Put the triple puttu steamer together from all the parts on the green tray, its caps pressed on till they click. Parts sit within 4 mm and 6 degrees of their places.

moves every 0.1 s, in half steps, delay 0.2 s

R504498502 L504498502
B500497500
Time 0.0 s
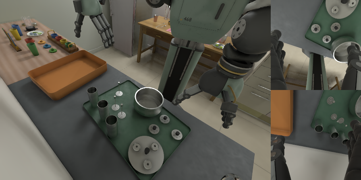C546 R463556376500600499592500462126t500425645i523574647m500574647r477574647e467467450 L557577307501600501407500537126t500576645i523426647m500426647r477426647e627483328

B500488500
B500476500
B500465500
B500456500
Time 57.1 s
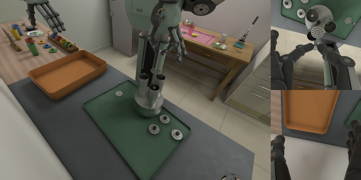C546 R406556399500600499592500462126t500425645i523574647m500574647r477574647e410467474 L531555357505600496415506552006t500512644i523422645m500488646r477414642e598464364

L518534508
L506526505501500498500
L503512503
hold
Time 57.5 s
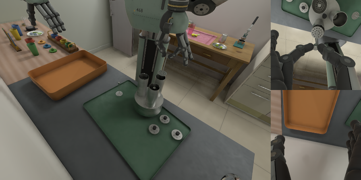C546 R406556399500600499592500462126t500425645i523574647m500574647r477574647e410467474 L538562360506600497415507552006t500512644i523422645m500488646r477414642e606466364

hold
L503510503501500503500
L503522503
L502528501501500503500
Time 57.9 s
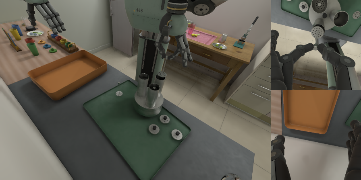C546 R406556399500600499592500462126t500425645i523574647m500574647r477574647e410467474 L538563360506600497415507552006t500512644i523422645m500488646r477414642e605467363

L502534501
L502552501
L501572503
L501574503e474532470
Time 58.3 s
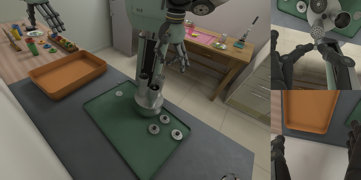C546 R406556399500600499592500462126t500425645i523574647m500574647r477574647e410467474 L538570360505600498415505552006t500512644i523422645m500488646r477414642e605471360

L502562501
L504544502
L504526502
L501510503
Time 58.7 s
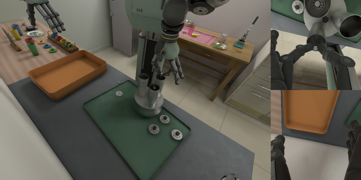C546 R406556399500600499592500462126t500425645i523574647m500574647r477574647e410467474 L537585360505600498415505552006t500512644i523422645m500488646r477414642e600477354

L501502503
hold
hold
L502500501t500496498m500505498r500499499
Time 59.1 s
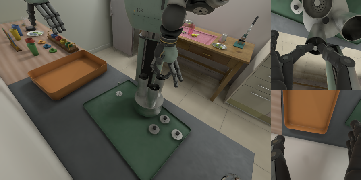C546 R406556399500600499592500462126t500425645i523574647m500574647r477574647e410467474 L537588361505600498415505552006t500512644i523422645m500488646r477414642e599480352

L502502501t500499500m500501500r500499500
Lt500501500m500499500
hold
Lt500502500m500498500
